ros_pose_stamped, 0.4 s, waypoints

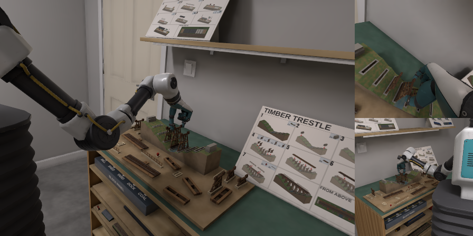R 561 -431 134, 0 0 -100, 91 -42 0, 33, tips 14 14 124, 15 79 125, 6 45 63, -10 43 56, -22 42 51. Base. Camera -255 -702 462, 90 30 -32, 35 -93 9
pose: {position: {x: 0.5609, y: -0.4313, z: 0.1344}, orientation: {x: 0.842, y: 0.540, z: 0.000, w: 0.000}}
gripper: {position: 0.0326}
thumb: {thumb_x: 0.0143, thumb_y: 0.0144, thumb_z: 0.1243}
index: {index_x: 0.0148, index_y: 0.0791, index_z: 0.1255}
middle: {middle_x: 0.0063, middle_y: 0.0449, middle_z: 0.0627}
ring: {ring_x: -0.0100, ring_y: 0.0431, ring_z: 0.0561}
little: {little_x: -0.0221, little_y: 0.0422, little_z: 0.0508}
base: {forward: 0.0000, left: 0.0000, turn_left: 0.000}

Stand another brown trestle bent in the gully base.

pose: {position: {x: 0.5617, y: -0.4314, z: 0.1314}, orientation: {x: 0.844, y: 0.537, z: 0.000, w: 0.000}}
gripper: {position: 0.0171}
thumb: {thumb_x: 0.0150, thumb_y: 0.0294, thumb_z: 0.1223}
index: {index_x: 0.0162, index_y: 0.0642, index_z: 0.1235}
middle: {middle_x: 0.0063, middle_y: 0.0449, middle_z: 0.0626}
ring: {ring_x: -0.0102, ring_y: 0.0429, ring_z: 0.0560}
little: {little_x: -0.0217, little_y: 0.0422, little_z: 0.0507}
base: {forward: 0.0000, left: -0.0001, turn_left: 0.000}
